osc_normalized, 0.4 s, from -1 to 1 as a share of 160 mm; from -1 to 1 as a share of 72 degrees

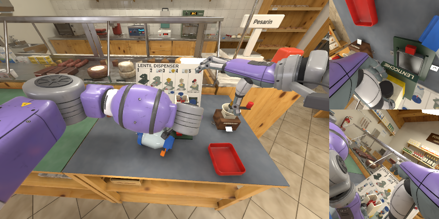R 460 -149 317, 35 31 -88, 67 57 47, 96, tips 15 -36 106, 21 130 107, 4 131 108, -13 131 104. L 541 -81 165, 92 25 -31, -1 79 62, 50, tips 15 -14 125, 24 -79 125, 7 -79 125, -10 -40 66. Base. Head 0 41. Camera 178 0 497, 75 0 -66, 0 -100 0

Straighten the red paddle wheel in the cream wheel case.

[0.000, 0.000, 0.000, 0.000, 0.000, 0.000, -1.00, 0.000, 0.000, 0.000, 0.000, 0.000, 0.000, 0.000, 0.000, 0.000, 0.000, 0.000, 0.000, 0.000, 0.000, 0.000, 0.000, 0.000, 0.000, 0.19, -0.001, -0.039, 0.000, 0.000, 0.032, 0.000, 0.000, 0.034, 0.000, 0.000, 0.000, 0.000, 0.000, 0.000, 0.000, 0.000, 0.000]
